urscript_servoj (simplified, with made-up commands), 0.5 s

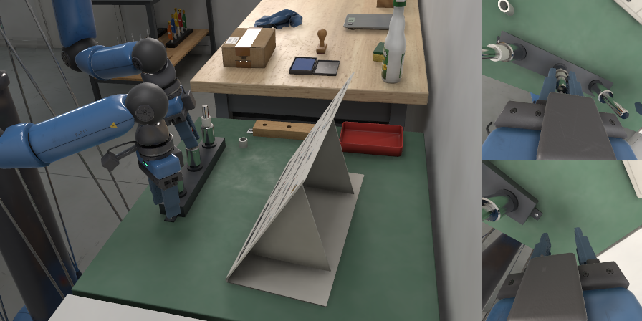R joints -18 -6 112 0 -107 -31, 380 -120 92, 0 0 -100, 75 -66 0, 46. L joints -30 -16 123 -12 -94 41, 361 104 112, 29 6 -96, 22 -98 0, 23. Torso joints 761. Base. Camera 743 -810 669, -23 81 -54, 97 24 -7
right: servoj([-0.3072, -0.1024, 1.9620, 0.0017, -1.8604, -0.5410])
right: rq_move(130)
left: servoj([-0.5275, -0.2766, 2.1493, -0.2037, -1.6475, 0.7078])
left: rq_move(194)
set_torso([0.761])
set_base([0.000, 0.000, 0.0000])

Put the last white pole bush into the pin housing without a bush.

left: servoj([-0.5277, -0.2802, 2.1475, -0.2035, -1.6423, 0.7091])
left: rq_move(153)
set_base([0.000, 0.000, -0.0001])
